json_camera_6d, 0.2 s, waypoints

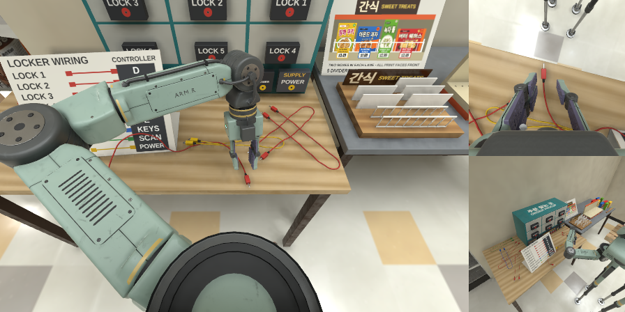R 27 15 597, 5 78 63, -97 19 -15, 36. Base. Head 0 53. Camera 565, 0 -60 -80
{"arm": {"position": [0.027, 0.015, 0.597], "rotation": [0.236, 0.604, -0.761, -0.971, 0.185, -0.153], "gripper": 0.036}, "base": [0.000, 0.000, 0.000], "head": [-0.001, 0.929]}

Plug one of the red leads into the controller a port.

{"arm": {"position": [0.034, 0.022, 0.606], "rotation": [0.224, 0.605, -0.764, -0.973, 0.183, -0.140], "gripper": 0.036}, "base": [0.000, 0.000, 0.000], "head": [-0.001, 0.929]}
